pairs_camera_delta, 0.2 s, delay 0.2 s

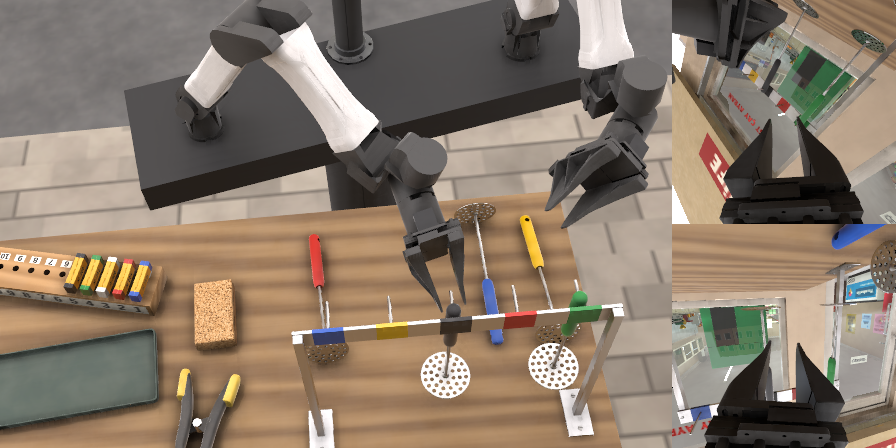R 165 110 1235, 29 89 -34, 94 -33 -4, 32. L 306 -15 1176, -54 71 -46, 70 68 23, 32. Camera 1228, -8 -55 -83

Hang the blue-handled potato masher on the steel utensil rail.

R: position x=+15 y=-34 z=+39 rotation rx=+15.6 ry=-0.9 rz=-2.8 | L: position x=-2 y=-2 z=+0 rotation rx=-0.3 ry=+0.2 rz=+0.6 grip=-1
